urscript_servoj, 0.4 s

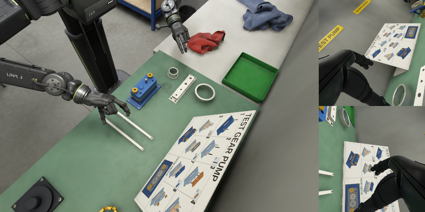R joints 105 89 -118 118 38 -16 8, 537 -359 166, 66 -21 -72, 59 74 32, 80, tips 13 -7 104, 20 86 105, 6 86 105, -8 34 55, -18 32 50. L joints 102 48 -125 125 -19 -42 95, 540 70 165, 67 -20 -72, -47 64 -61, 80, tips 13 7 104, 20 -85 106, 5 -86 105, -9 -34 55, -18 -33 50. Torso joints 728. Base. Camera 779 -466 690, -25 40 -88, 80 59 4
servoj([1.8382, 1.5468, -2.0661, 2.0562, 0.6649, -0.2790, 0.1378]) # right
rq_move(1) # right
set_thumb([0.013, -0.007, 0.104]) # right
set_index([0.020, 0.086, 0.105]) # right
set_middle([0.006, 0.086, 0.105]) # right
set_ring([-0.008, 0.034, 0.055]) # right
set_little([-0.018, 0.032, 0.050]) # right
servoj([1.7789, 0.8413, -2.1748, 2.1768, -0.3347, -0.7368, 1.6601]) # left
rq_move(3) # left
set_thumb([0.013, 0.007, 0.104]) # left
set_index([0.020, -0.085, 0.106]) # left
set_middle([0.005, -0.086, 0.105]) # left
set_ring([-0.009, -0.034, 0.055]) # left
set_little([-0.018, -0.033, 0.050]) # left
set_torso([0.728])
set_base([0.000, 0.000, 0.0000])

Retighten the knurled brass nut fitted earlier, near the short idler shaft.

halt
